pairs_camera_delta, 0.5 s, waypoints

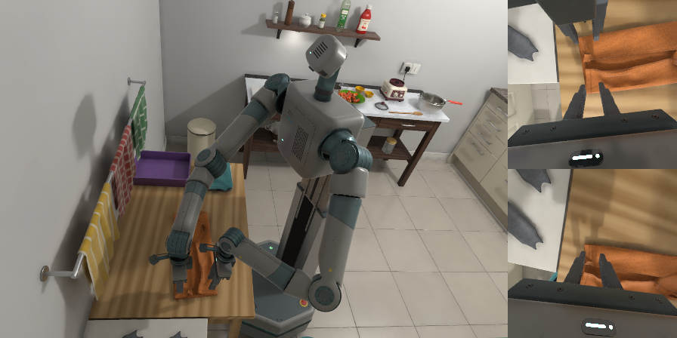R -278 434 1251, -14 75 65, -19 -66 73, 34. L -161 433 1278, -33 74 59, -19 -66 72, 32. Base. Camera 1238, 13 -75 -65

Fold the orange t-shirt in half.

R: position x=-6 y=+33 z=+28 | L: position x=-7 y=+31 z=+27 | base forward=+0 left=+0 turn_left=+0.0
